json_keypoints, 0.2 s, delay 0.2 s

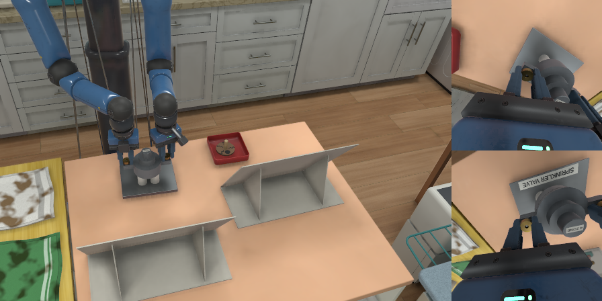R 436 106 974, 0 0 -100, -6 100 0, 23. L 416 242 975, -1 0 -100, 47 -88 0, 23. Base. Camera 1489 264 2040, -71 12 -69, 10 99 8
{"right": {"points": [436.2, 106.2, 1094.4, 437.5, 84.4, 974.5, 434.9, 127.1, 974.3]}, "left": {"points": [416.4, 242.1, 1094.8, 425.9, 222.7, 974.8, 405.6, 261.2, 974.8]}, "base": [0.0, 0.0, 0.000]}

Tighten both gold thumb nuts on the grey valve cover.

{"right": {"points": [436.0, 106.6, 1094.1, 434.3, 96.6, 974.1, 437.6, 116.7, 974.1]}, "left": {"points": [416.6, 242.0, 1094.5, 420.7, 232.9, 974.5, 411.4, 250.7, 974.5]}, "base": [0.1, -0.1, 0.000]}
